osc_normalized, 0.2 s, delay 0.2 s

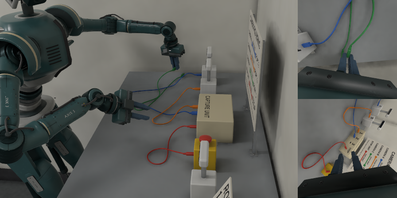R 468 -126 979, 72 51 -47, -3 70 71, 26. L 508 502 915, 14 16 -98, -90 43 -6, 8. Base. Camera 704 -1265 1587, -17 89 -43, 98 17 -5

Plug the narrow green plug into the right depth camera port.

[0.001, 0.025, -0.014, 0.000, 0.000, 0.000, 0.53, -0.001, -0.334, 0.010, -0.062, -0.087, -0.173, 1.00, 0.000, 0.000, 0.000]
